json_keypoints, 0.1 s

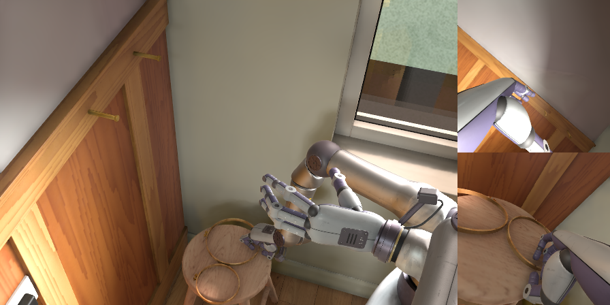R 531 -236 442, 8 1 -100, 100 -2 8, 6, tips 17 31 113, 25 71 114, 5 36 99, -11 31 88. L 286 90 1276, 83 -54 -16, -56 -81 -17, 106, tips 17 12 136, 28 -115 137, 6 -116 138, -18 -116 134. Camera 76 626 1928, 38 -58 -72, -83 -56 0
{"right": {"points": [521.7, -236.7, 561.9, 518.1, -235.9, 441.2, 544.4, -236.3, 443.3], "thumb": [17.2, 30.8, 112.9], "index": [24.9, 70.9, 114.3], "middle": [5.5, 36.3, 98.9], "ring": [-10.9, 31.0, 88.1]}, "left": {"points": [187.1, 154.4, 1294.5, 251.3, 38.9, 1264.7, 321.6, 140.7, 1286.4], "thumb": [16.5, 12.1, 135.8], "index": [28.4, -114.9, 137.3], "middle": [5.5, -115.6, 137.8], "ring": [-17.6, -116.1, 133.8]}}

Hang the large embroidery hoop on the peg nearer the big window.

{"right": {"points": [521.6, -236.7, 561.6, 521.4, -235.9, 441.2, 541.3, -236.2, 442.8], "thumb": [17.2, 35.7, 112.8], "index": [24.9, 66.0, 114.3], "middle": [5.5, 36.4, 99.1], "ring": [-10.9, 31.0, 88.2]}, "left": {"points": [187.1, 154.4, 1294.5, 251.3, 39.0, 1264.7, 321.6, 140.8, 1286.4]}}
